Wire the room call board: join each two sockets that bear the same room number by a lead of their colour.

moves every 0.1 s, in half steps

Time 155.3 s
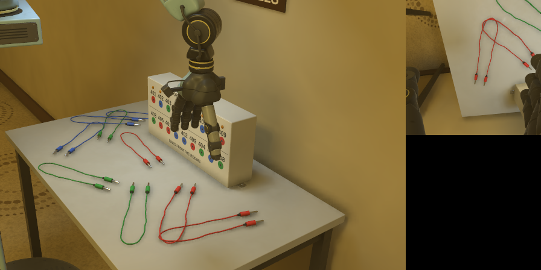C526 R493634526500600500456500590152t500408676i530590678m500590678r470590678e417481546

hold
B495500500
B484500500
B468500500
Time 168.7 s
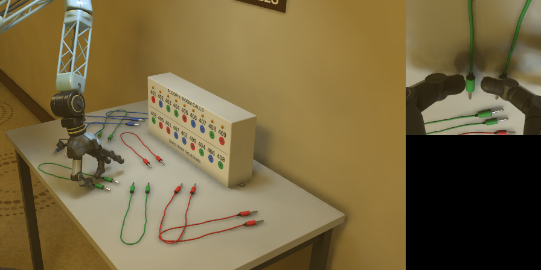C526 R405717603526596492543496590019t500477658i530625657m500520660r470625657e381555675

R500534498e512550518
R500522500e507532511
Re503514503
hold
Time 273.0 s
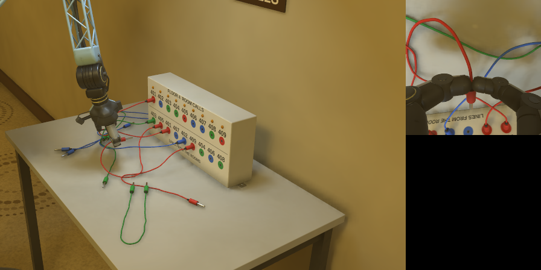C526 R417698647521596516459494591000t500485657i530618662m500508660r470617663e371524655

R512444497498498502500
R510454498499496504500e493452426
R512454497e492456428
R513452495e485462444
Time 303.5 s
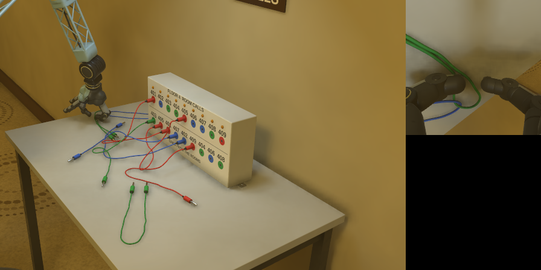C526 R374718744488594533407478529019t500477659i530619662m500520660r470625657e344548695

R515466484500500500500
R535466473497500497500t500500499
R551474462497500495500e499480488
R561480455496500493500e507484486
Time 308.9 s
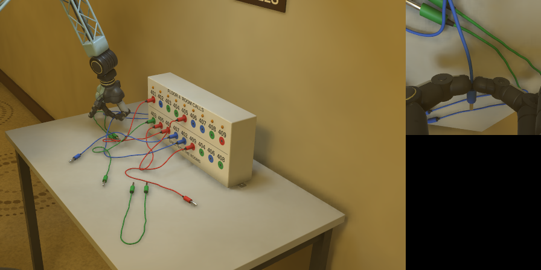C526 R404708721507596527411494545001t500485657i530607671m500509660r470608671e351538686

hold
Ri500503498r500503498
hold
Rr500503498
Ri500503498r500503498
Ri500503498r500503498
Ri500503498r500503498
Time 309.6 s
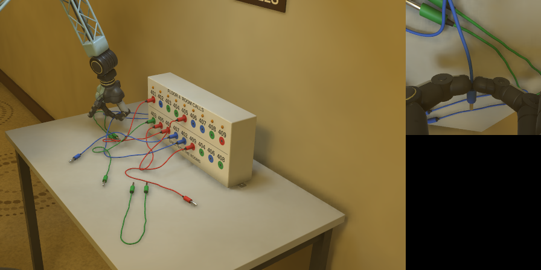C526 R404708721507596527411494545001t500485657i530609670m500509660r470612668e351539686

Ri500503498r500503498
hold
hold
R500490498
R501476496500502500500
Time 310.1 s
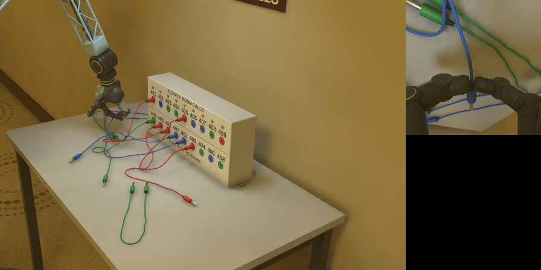C526 R404707721507596527411494545001t500485657i530612668m500509660r470614666e350538686

R502450491
R503430487500504500500
R506408474498508500500
R509398461498512500500
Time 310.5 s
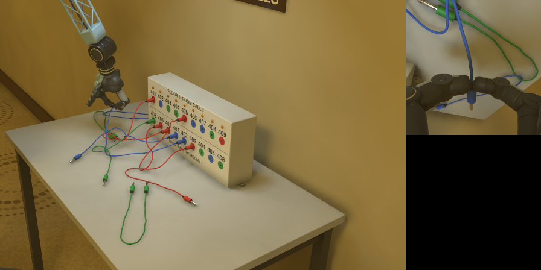C526 R404692717508596527413494549001t500485657i530612668m500509660r470614666e344529681

R517398447498516500500
R523410429498518502500
R529432413497522503500
R536452399497524503500
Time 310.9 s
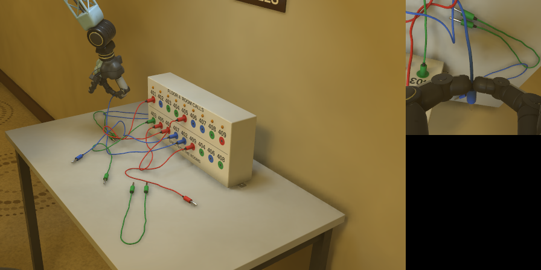C526 R409676702511596525420493560001t500485657i530612668m500509660r470615666e337516671

R539478393497526503500
R544494389498526502500
R550510396498528500500
R557518409496526501500
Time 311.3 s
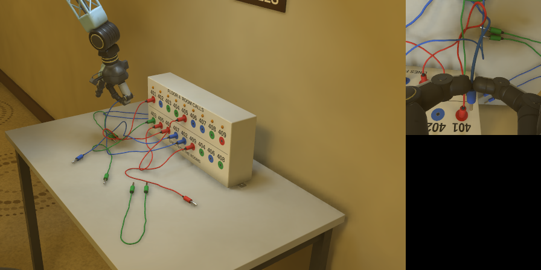C526 R418675681514597522433493574001t500485657i530612668m500509660r470615666e342513664

R556526438497522503500
R554530465498518502500
R542526486498512500500
R526520496
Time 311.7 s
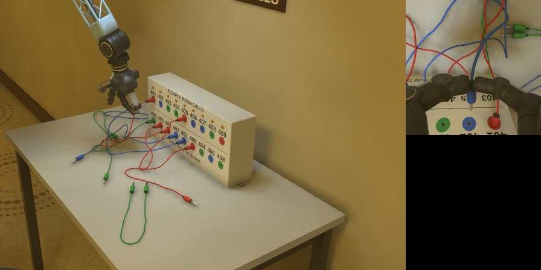C526 R428681674514597519441493581001t500485657i530612668m500509660r470615666e350519667

R511508502500502498500
hold
hold
R500500500
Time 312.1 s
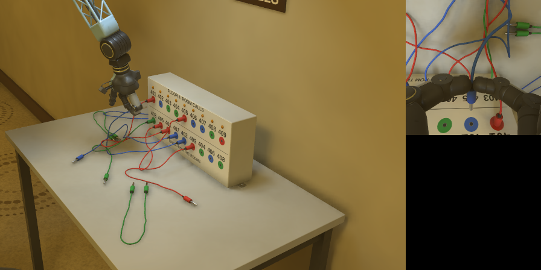C526 R428681674515597519442493581001t500485657i530612668m500509660r470615666e351520667

hold
hold
R508500506
R518500514
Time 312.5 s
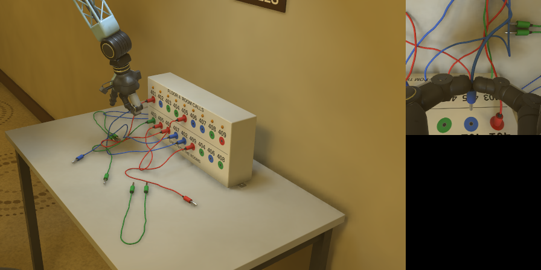C526 R429681675515597519442493581001t500485657i530612668m500509660r470615666e352521668

R533500527
R543498533500502502500
R544500533
R538500530500500500500
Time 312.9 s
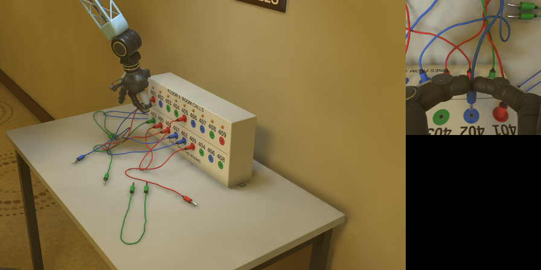C526 R436681681514597519443493582001t500485657i530612668m500509660r470615666e353525672

R528500522
R520498514
R517500511
R517500511
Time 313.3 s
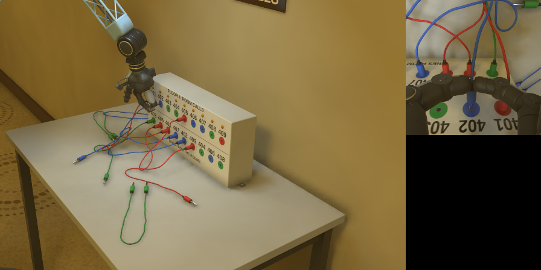C526 R441681684515597519442493581001t500485657i530612668m500509660r470615666e354528675

R517500512
R517500512
R518500514
R522498515
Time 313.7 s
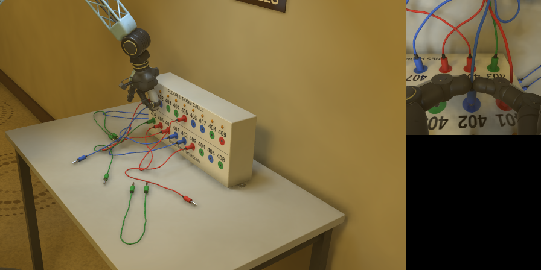C526 R445682687514597519442493581001t500485657i530612668m500509660r470615666e355531676

R520500516i500503498r500503497
R524498517
R527500520r500504497
R522500517i500503497r500508494
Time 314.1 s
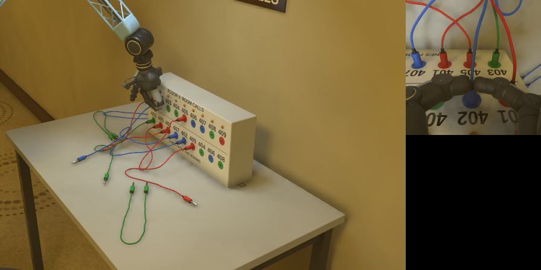C526 R447682689514597519442493581001t500485657i530613666m500510660r470618663e356533678

Rr500508493
R515498513i500503497r500504497
R505498505
R495498497
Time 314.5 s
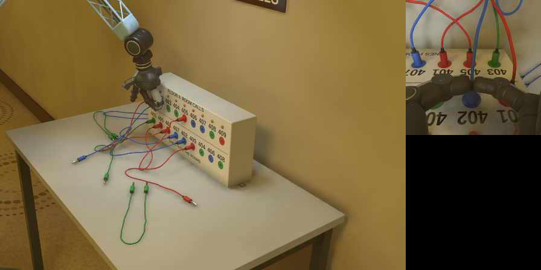C526 R447682689515597519442493581001t500485657i530611668m500510660r470622659e356532677

R493498495i500504497r500503497
hold
Rr500504496
hold
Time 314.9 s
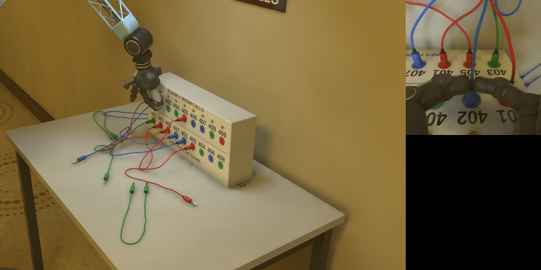C526 R447681689515597519442493581001t500485657i530611668m500509660r470626656e356532677

Rr500501499
Rt500498500i500509493m500506500r500499501
Rt500494500m500511500r500498502
Rt500490501m500515500
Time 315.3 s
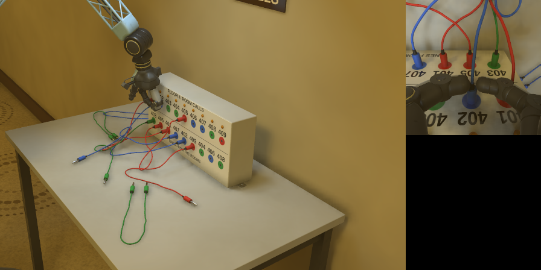C526 R446681688515597519442493581010t500482657i530618663m500516660r470625656e355532677

Rt500492500i500505496m500509500
Rt500496500i500505496m500503500
Rt500499500i500505496m500499500
R500494498t500501500i500504496
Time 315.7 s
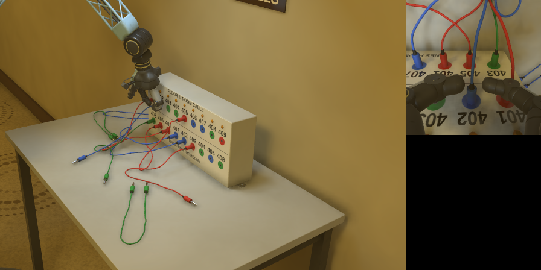C526 R446681688515597519442493581022t500476658i530622659m500522660r470625657e355532677

R497486497
R488472492500502500500
R478458486500504500500
R467456483500510500500
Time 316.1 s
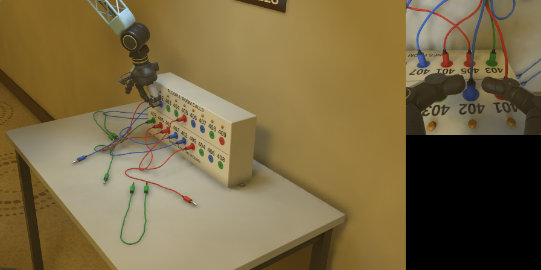C526 R443675686515597519444493582020t500477658i530624657m500521660r470625657e352528676

R457470481500518500500
R447486483500530500500
R438496490500542500500
R436498500500550498500
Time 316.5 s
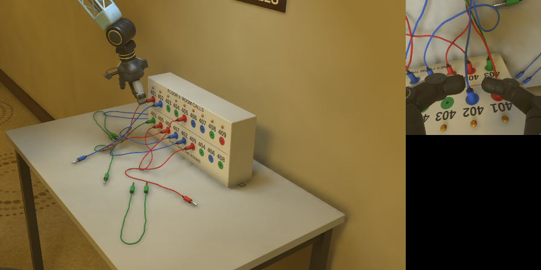C526 R434672684519597516460492591020t500477658i530624657m500521660r470625657e342522675

R439500510498556498500
R445502521498558498500
R451504528498558498500
R453504529498558498500
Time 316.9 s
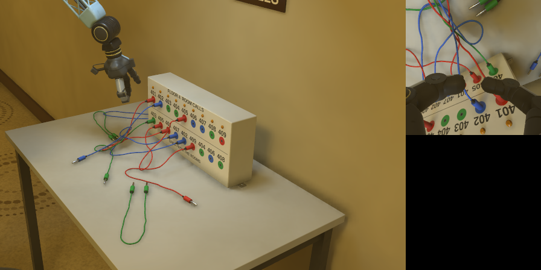C526 R423673687524597507499493600020t500477658i530624657m500521660r470625657e324525685

R456502531498558498500
R456502533499558496500
R456504533499558496500
R456510533498558498500e410578554
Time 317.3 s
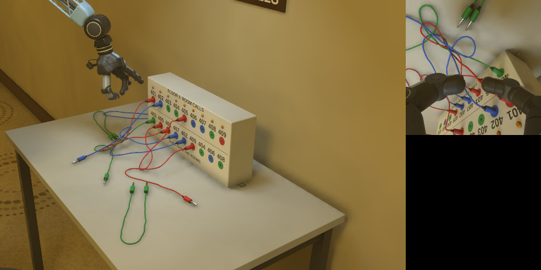C526 R413673694526596495543493590020t500477658i530624657m500521660r470625657e303538698

R460518532498560498500
R462534529498558498500
R463556527498558498500
R466574522500552500500
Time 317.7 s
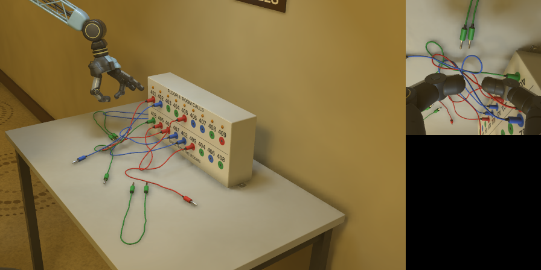C526 R406679699523596485571494570020t500477658i530624657m500521660r470625657e289557708

R475586516500544500500
R482582510500534500500e500572527
R487574507500524500500e507560521
R493556504500516500500e505538513
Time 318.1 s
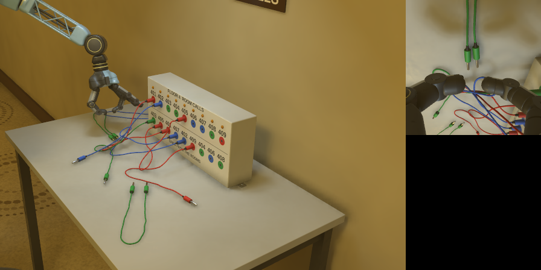C526 R401697702518596478588494548020t500477658i530624657m500521660r470625657e288573714

R496538501500510500500
R498520498
R500508498502502500500
hold
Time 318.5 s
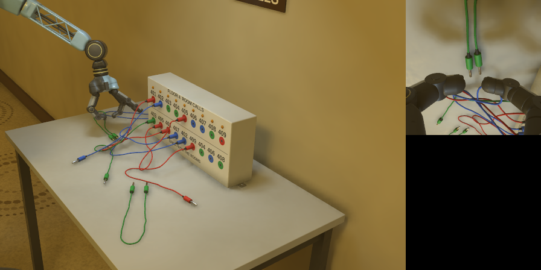C526 R401701702518596478589494545020t500477658i530624657m500521660r470625657e289577715

hold
hold
R500504502500498498500
R501510504501494496500
R502520508505490493500
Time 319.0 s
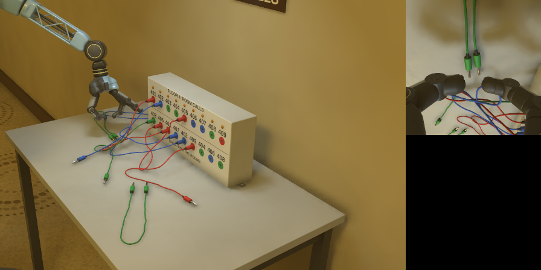C526 R401702702519596478589493546020t500477658i530624657m500521660r470625657e288577715

R505530511508484490500
R507540515509480486500
R508548519511478483500
R505552513509482488500
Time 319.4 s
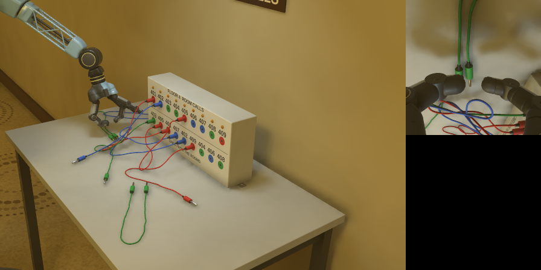C526 R403710705530595487581483556020t500477658i530624657m500521660r470625657e288578715

R504554507506488492500
R502546502
R496534501502498498500
R489514496
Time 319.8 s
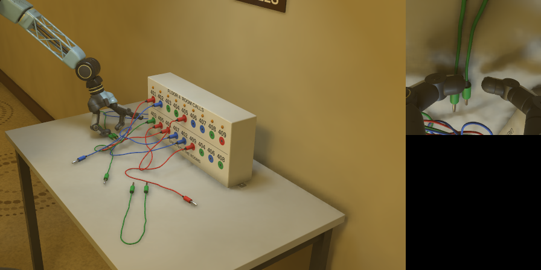C526 R403719706534594491577478560020t500477657i530624657m500521660r470625657e290581716

R477506489
R467502483
R463502480t500498502
R460500478t500497503
